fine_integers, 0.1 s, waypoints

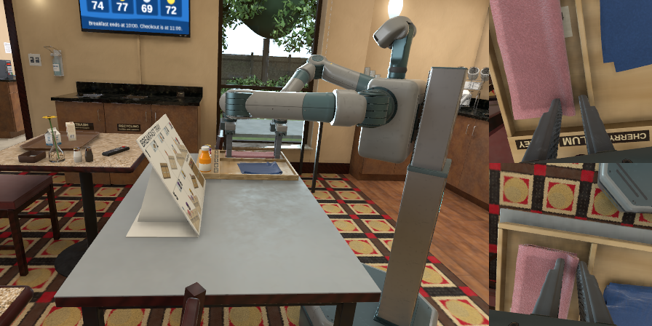R 524 21 38, 6 -8 -99, -63 77 -10, 19. L 705 169 38, 7 -8 -99, -63 77 -11, 26. Base. Camera -183 1322 448, 54 -79 -30, -81 -58 5
52382,2080,3827,-10461,29222,-1481,1889,70472,16882,3784,-10434,29230,-1549,2621,0,0,0

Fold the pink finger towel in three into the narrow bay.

52431,1989,3854,-10467,29235,-1432,2618,70527,16912,3777,-10441,29235,-1534,2621,0,5,1
